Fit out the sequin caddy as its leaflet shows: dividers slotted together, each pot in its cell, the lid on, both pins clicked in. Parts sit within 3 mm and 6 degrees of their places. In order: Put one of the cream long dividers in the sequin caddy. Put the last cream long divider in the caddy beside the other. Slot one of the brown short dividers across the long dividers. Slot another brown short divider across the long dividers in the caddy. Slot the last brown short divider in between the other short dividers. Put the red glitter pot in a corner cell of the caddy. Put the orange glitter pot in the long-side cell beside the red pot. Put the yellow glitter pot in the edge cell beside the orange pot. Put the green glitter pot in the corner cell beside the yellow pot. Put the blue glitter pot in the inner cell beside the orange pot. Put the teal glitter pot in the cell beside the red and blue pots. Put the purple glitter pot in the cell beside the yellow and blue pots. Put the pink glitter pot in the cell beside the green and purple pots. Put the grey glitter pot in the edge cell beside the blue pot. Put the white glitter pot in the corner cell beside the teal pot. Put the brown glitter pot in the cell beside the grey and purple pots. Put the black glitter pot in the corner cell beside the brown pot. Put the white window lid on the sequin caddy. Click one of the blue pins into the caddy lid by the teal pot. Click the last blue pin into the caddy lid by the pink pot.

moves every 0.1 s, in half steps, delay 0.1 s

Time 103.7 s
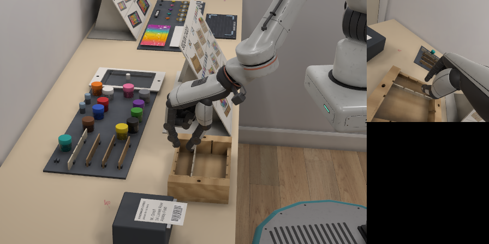C529 R505695573491599506403490523002t522549676i522584678m509562600r486557589l469556581e602568624

R399500522512498500500m500500503r500500503l500500502
R399500520512498500500m500500503r500500503
R401498520510500502500m499500503l501499502
R399498520510500502500
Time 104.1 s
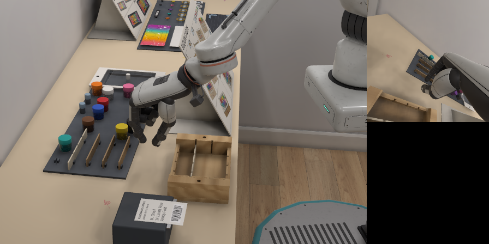C529 R483695578494599515403491522002t522549676i522584678m509562603r486557593l469556583e590576621

R399500520510500502500m500500502
R399500520512500502500
R401500520512498502500m500500501
R399500522510498502500
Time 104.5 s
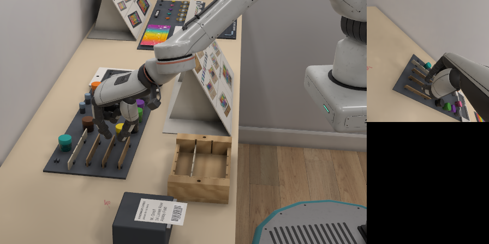C529 R461696582496597523403491521002t522549676i522584678m509562605r486557594l470555585e577589618

R405500520510500504500
R419502515508500504500
R448502510506498504500
R474502507
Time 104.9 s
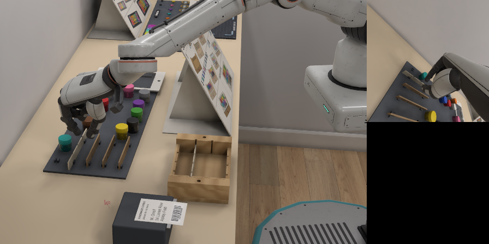C529 R442697586497595530402490520002t522549676i522584678m509562606r486557594l470555585e565607616

R490500502
R494500502
R498498502500500502500
hold
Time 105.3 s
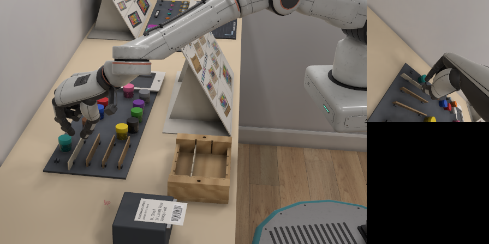C529 R440697587495595531402489519002t522549676i522584678m509562606r486557594l470555585e563611616

hold
hold
R500498502
hold
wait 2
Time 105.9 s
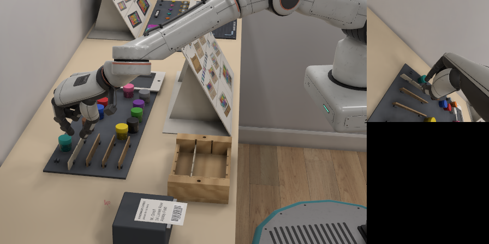C529 R439697587495595531403489519002t522549676i522584678m509562606r486557594l470555585e563611616

R502510498
R500522494
R500538494
R500542494
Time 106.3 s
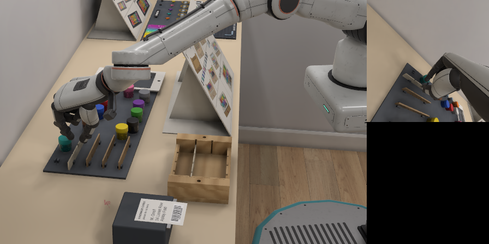C529 R439701586495595531402489519002t522549676i522584678m509562606r486557594l470555585e563614615

R500538498
R502526500
R502510502500500500500
hold
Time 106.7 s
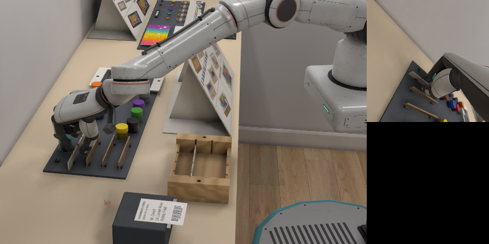C529 R439708585495595531402489519002t522549676i522584678m509562606r486557594l470555585e561619614

hold
Rt500502500i500499500
Rt500504500i501496500
R500498502t500504500
Rt499504500i500496500
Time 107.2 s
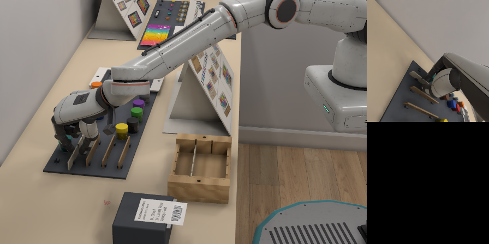C529 R439708585495595531402489519000t522552676i523581678m509562606r486557594l470555585e561619614

Rt500504500i500496500
Rt500504500
Rt500504500i500496500
Rt500502499i500498499
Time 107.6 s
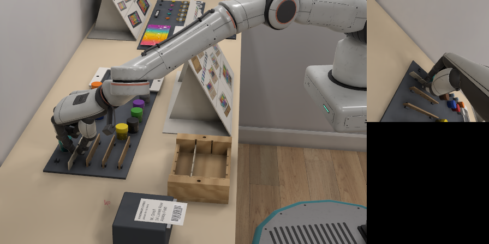C529 R439708585495595531402489519000t521556677i523578678m509562606r486557594l470555585e561620614

Rt501507497i502492497m500500497r500501497l500500498
Rt501512495i502487495m500499495r500500496l501501496
Rt501513495i502487495r500500496
Ri502487495m500500495r500500496l501501496
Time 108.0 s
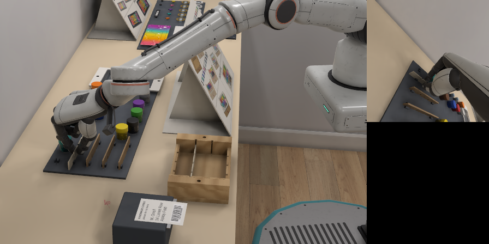C529 R439708585495595531402489519000t521557676i523576678m509561602r486557591l470556582e561620614

R500496504m500500495r500500496l501501497
Rm500500496r500501496l501501497
R500498502m500500496r500501496l500501497
Rm500500496r500501496l500501497
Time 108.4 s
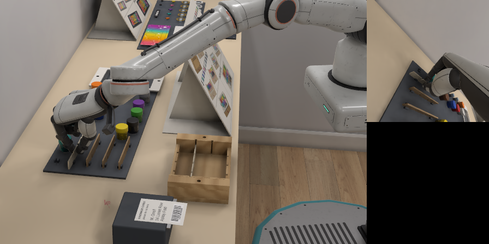C529 R439708585495595531402489519000t521557676i523576677m509562596r486558586l470557577e561620614

Rm500500496r499501496l500501497
R502496502m500500496r499501496l500501497
R502494502
R502484502t502513496m500501497r500502498l500501498
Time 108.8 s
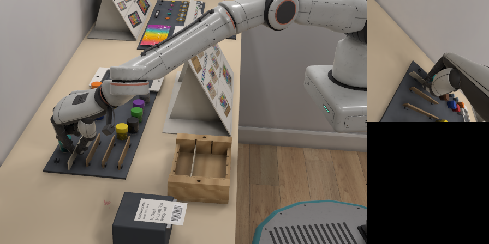C529 R439708585495595531402489519000t521557676i523576677m509562591r486559581l469559573e561620614

R504474502
R508458502
R516448499
R540450490
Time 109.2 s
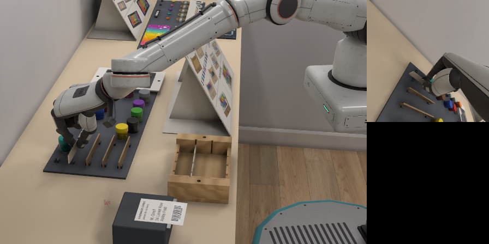C529 R439702585495595531402489519000t521557676i523576677m509563589r486560580l469560572e562617615

R569466483
R593480478
R603486476
R611490474
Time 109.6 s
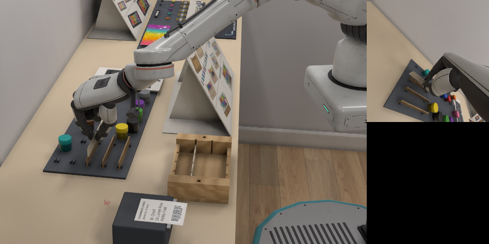C529 R455696580494595530403488519000t521557676i523576677m509563589r486560580l469560572e570601614

R611490474502500498500
R611492474
R609492474
R607492474
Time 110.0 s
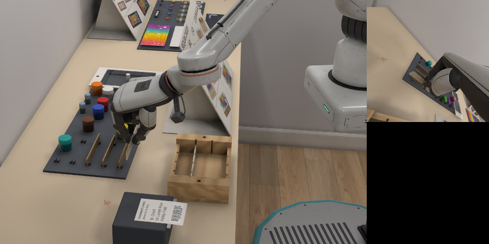C529 R478694574493595531402487518000t521557676i523576677m509563589r486560580l469560572e583586613

R609490474
R609490474
R611492474
R607494474
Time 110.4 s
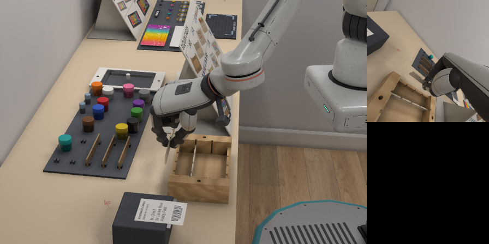C529 R502692568493595531403487518000t521557676i523576677m509563589r486560580l469560572e595578613

R603494474
R583502481
R558510488
R530512493
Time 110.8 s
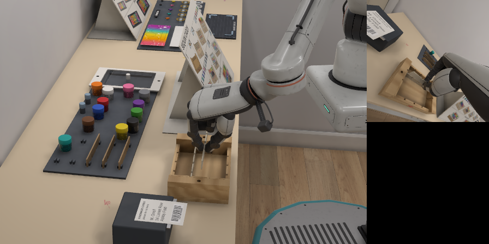C529 R521692563493595531403487518000t521557676i523576677m509563589r486560580l469560572e605573613

R510508498
R502506502500500498500
R500504502
hold
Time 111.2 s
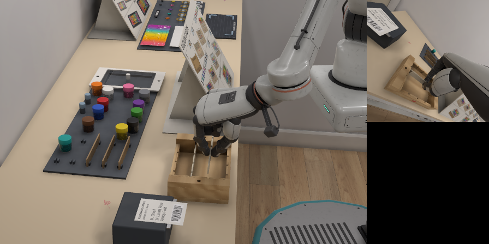C529 R524694562494595532402488518000t521557676i523576677m509563589r486560580l469560572e606573611

hold
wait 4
R502500502502498500500
R502504502506496498500
R502506502508494498500
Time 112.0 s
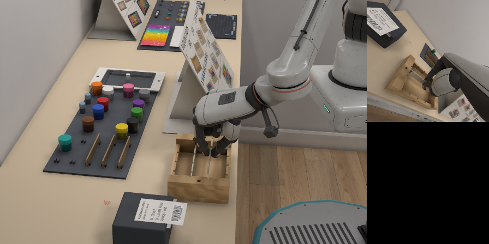C529 R524694562494595532402488518000t521557676i523576677m509563589r486560580l469560572e605574611

R502504502506494500500
R502504502504498500500
R502506502
R500506502500506500500
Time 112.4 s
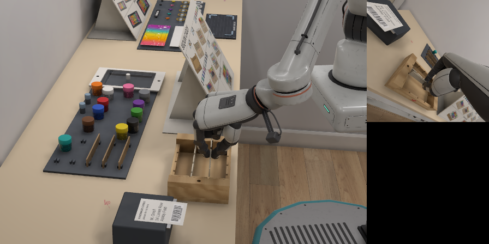C529 R524695563494593536402489514000t521557676i523576677m509563589r486560580l469560572e605575610

R498502502500508500500
R498500502502508500500
R498500500
R500500500500500500500
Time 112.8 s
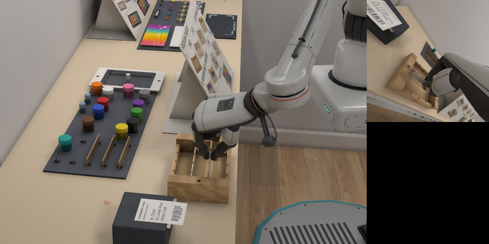C529 R523697563496593537402489519000t521557676i523576677m509563589r486560580l469560572e604577608

R502500500496494502500
R502500502494494502500
R502500502492496500500
R504500504
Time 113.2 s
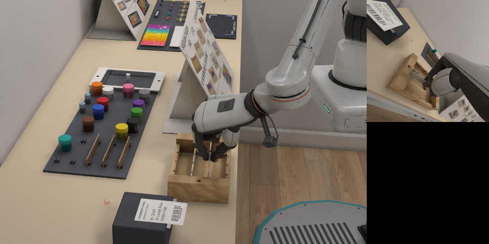C529 R523697562495593536402488516000t521557676i523576677m509563589r486560580l469560572e604576608

hold
R504500502
R504500502
R504500502498500500500
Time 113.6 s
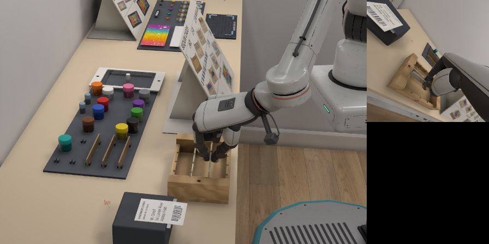C529 R524698562495594533402489516000t521557676i523576677m509563589r486560580l469560572e604575609

R502500502
R500500506498500500500
R500502508
R500504506
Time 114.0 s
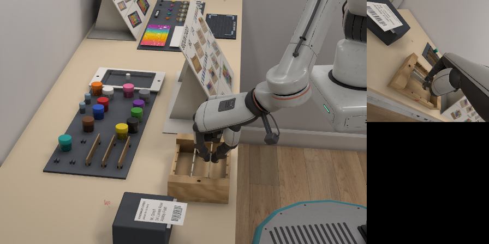C529 R524698562495594533402489516000t522557676i523576678m509563589r486560580l469560572e604575610

R500506502
R502506502
R502502502
hold
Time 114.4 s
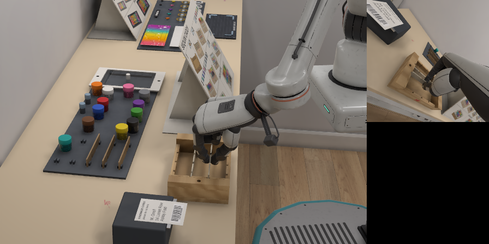C529 R524699563495594532402489516000t522557676i523576677m509563589r486560580l469560572e604575609

hold
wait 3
R500498500
R500496500
hold
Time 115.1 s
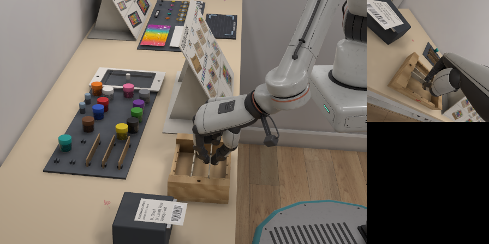C529 R524700562495594532402489516000t522557676i523576677m509563589r486560580l469560572e604576609

R502498502
R502500502
hold
hold
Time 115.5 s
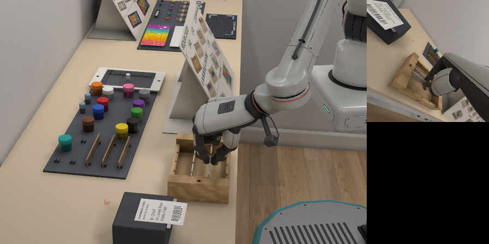C529 R524700562495594532402489516000t522557676i523576677m509563589r486560580l469560572e604576609

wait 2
R502506502
R502516502
R500526502
R502528502
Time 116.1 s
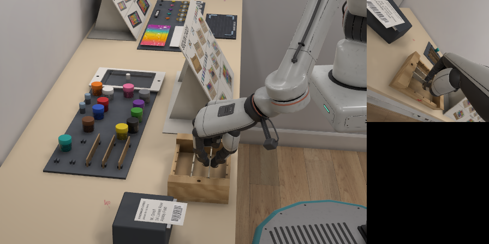C529 R524702562495594532402489516000t522557676i523576678m509563589r486560580l469560572e604576608

R502522502
R502512502498500502500
hold
hold
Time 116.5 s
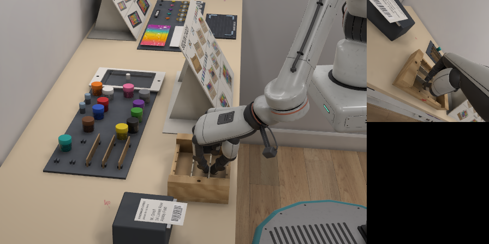C529 R524706562494595532402488516000t521557676i523576677m509563589r486560580l469560572e602579606

R500500502t502509497i502490497m500501500
Rt501503499i501497499
Rt500499500i500501500m500499500
R502498502t500499500m500499500
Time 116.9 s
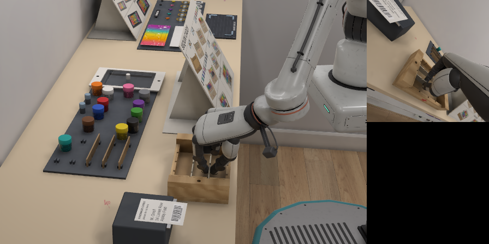C529 R524706562494595532402488516000t521557676i524577678m509564589r486560580l469560572e602579606

R502488502t500498500i499502500
R500476504t500498500i499502500
R496460504t500497500i499504500
R486448509496500498500t500497500m500500502r500499501l500499501
